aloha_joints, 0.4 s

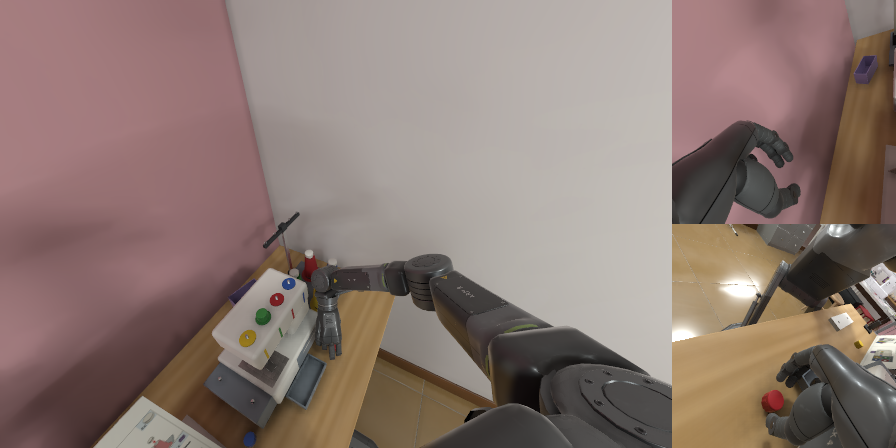R joints 57 19 -96 59 -78 81 51, 360 -124 35, 0 0 -100, -96 26 0, 41, tips 15 19 124, 24 74 125, 6 75 126, -10 40 66, -21 39 60. L joints 85 124 -84 126 92 -53 3, 251 501 382, 0 0 -100, -100 0 0, 28, tips 16 -25 124, 24 -68 125, 7 -68 125, -10 -40 66, -21 -39 59. Torso joints 399. Base. Camera 70 -26 781, 72 -26 -64, -33 -94 0
[1.480, 2.168, -1.463, 2.203, 1.600, -0.919, 0.052, 0.29, 0.016, -0.025, 0.124, 0.024, -0.068, 0.125, 0.007, -0.068, 0.125, -0.010, -0.040, 0.066, -0.021, -0.039, 0.059, 0.993, 0.340, -1.675, 1.026, -1.356, 1.422, 0.884, 0.43, 0.015, 0.019, 0.124, 0.024, 0.074, 0.125, 0.006, 0.075, 0.126, -0.010, 0.040, 0.066, -0.021, 0.039, 0.060, 0.399, 0.000, 0.000, 0.000]

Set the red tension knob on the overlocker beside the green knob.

[1.480, 2.168, -1.463, 2.203, 1.600, -0.919, 0.053, 0.29, 0.016, -0.025, 0.124, 0.024, -0.067, 0.125, 0.007, -0.068, 0.125, -0.010, -0.041, 0.066, -0.021, -0.039, 0.059, 0.967, 0.304, -1.679, 0.947, -1.361, 1.409, 0.838, 0.30, 0.015, 0.025, 0.124, 0.024, 0.067, 0.125, 0.006, 0.068, 0.125, -0.010, 0.040, 0.066, -0.022, 0.040, 0.059, 0.399, 0.000, 0.000, 0.000]
